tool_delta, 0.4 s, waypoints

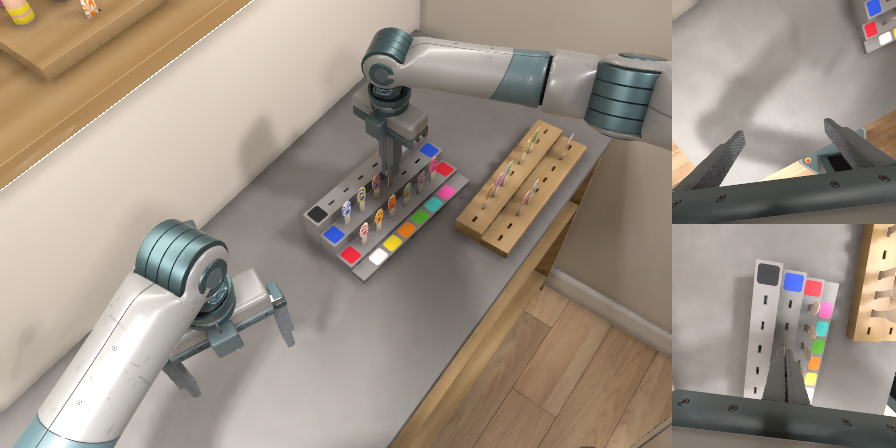R 32 850 704, 0 100 0, 71 0 -70, 1. L -189 739 293, 0 100 0, 88 0 48, 128. Base. Camera 952, -7 82 57, 100 8 0

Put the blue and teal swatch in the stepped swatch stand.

R500500500500500500527 L500500500500500500500 B500500500
